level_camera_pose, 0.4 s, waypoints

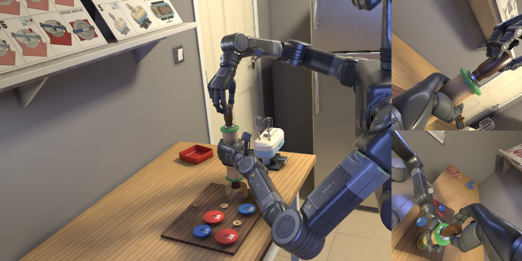R 56 403 1254, 1 100 0, -61 1 -80, 23, tips 14 28 124, 24 66 125, 6 66 125, -10 40 63, -21 39 57. L 67 534 1287, 31 0 95, 95 0 -31, 5, tips 15 -31 122, 21 -57 123, 5 -45 119, -12 -51 119, -28 -82 110. Base. Camera 751, -4 35 94, 99 12 0
R514601563501600500439501420023t500500500i500500500m500500500r500500500l500500500 L517634572531500595595500469005t500500500i500500500m500500500r500500500l500500500 B500500500

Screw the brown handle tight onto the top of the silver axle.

R514601563501600500400501491008t503516495i498491498m500493497r500500496l501501497 L517634572531500595595500469000t500477492i499510497m500502499r501504498l500499500
